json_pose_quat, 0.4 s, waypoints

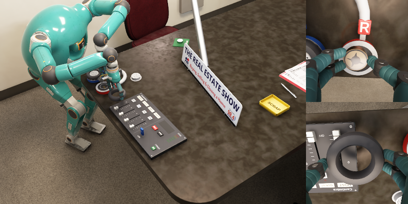R 589 -240 80, 1 1 -100, -88 47 0, 85, tips 0 -55 145, 12 47 146, -12 47 146. L 454 -139 73, 0 0 -100, 88 -47 0, 32, tips 0 24 145, 12 -25 146, -12 -25 146. Base. Camera 1464 -1313 1215, -39 64 -66, 87 48 -5
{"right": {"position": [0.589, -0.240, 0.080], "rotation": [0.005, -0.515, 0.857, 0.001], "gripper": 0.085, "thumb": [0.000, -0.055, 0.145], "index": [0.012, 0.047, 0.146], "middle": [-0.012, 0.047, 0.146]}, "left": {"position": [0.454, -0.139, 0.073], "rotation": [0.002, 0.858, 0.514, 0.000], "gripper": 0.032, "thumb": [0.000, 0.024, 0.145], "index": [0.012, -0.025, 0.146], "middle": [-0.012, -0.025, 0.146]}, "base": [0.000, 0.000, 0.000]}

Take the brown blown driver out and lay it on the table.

{"right": {"gripper": 0.070, "thumb": [0.000, -0.004, 0.134], "index": [0.012, 0.007, 0.138], "middle": [-0.012, 0.008, 0.138]}, "left": {"position": [0.499, 0.012, 0.073], "rotation": [0.001, 0.858, 0.514, 0.000], "gripper": 0.017, "thumb": [0.000, 0.008, 0.139], "index": [0.012, -0.012, 0.143], "middle": [-0.012, -0.011, 0.143]}}
